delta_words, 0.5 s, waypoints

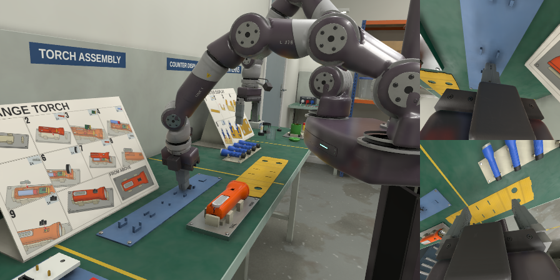R 151 171 1152, 0 100 0, 66 0 75, 94. L -61 324 844, 10 95 29, -91 -3 41, 0. Base. Camera 350, 1 22 98, 100 -5 0

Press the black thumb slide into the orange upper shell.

R right 0 tipaway 0 L right 2 up 6 tipaway 11 ccw 2 tipright 5 open 30 B500500500
